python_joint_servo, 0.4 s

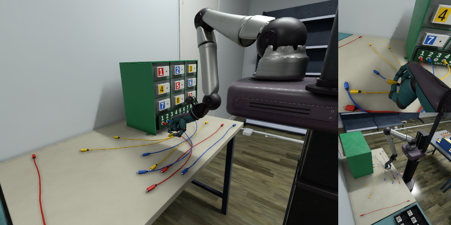R joints 24 71 11 129 -26 -59 19, 414 54 86, 13 49 -86, 98 -20 4, 1, tips 18 34 106, 19 56 108, 6 45 63, -10 43 56, -22 42 51. Torso joints 866. Base. Camera -9 576 418, 61 -73 -31, -77 -63 -3
arm.servo_j([0.423, 1.235, 0.194, 2.258, -0.447, -1.035, 0.328])
arm.gripper.move(0.001)
arm.move_thumb(0.018, 0.034, 0.106)
arm.move_index(0.019, 0.056, 0.108)
arm.move_middle(0.006, 0.045, 0.063)
arm.move_ring(-0.010, 0.043, 0.056)
arm.move_little(-0.022, 0.042, 0.051)
torso.move(0.866)
base.move(0.000, 0.000, 0.000)

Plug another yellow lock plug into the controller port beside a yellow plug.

arm.servo_j([0.514, 1.271, 0.252, 2.242, -0.016, -1.173, 0.423])
arm.gripper.move(0.000)
arm.move_thumb(0.019, 0.044, 0.101)
arm.move_index(0.020, 0.048, 0.103)
arm.move_middle(0.006, 0.044, 0.064)
arm.move_ring(-0.011, 0.043, 0.056)
arm.move_little(-0.022, 0.042, 0.050)
